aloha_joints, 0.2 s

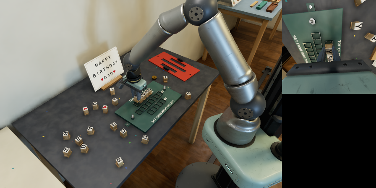R joints 48 32 0 111 -10 39 -70, 340 -366 59, -10 -5 -99, 50 -87 0, 21. Torso joints 486. Base. Camera 594 367 786, -26 -69 -68, -93 36 0
[0.832, 0.553, -0.003, 1.944, -0.166, 0.680, -1.225, 0.19, 0.486, 0.000, 0.000, 0.000]

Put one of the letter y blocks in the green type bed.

[0.829, 0.581, -0.007, 1.947, -0.170, 0.648, -1.219, 0.00, 0.486, 0.000, 0.000, 0.000]
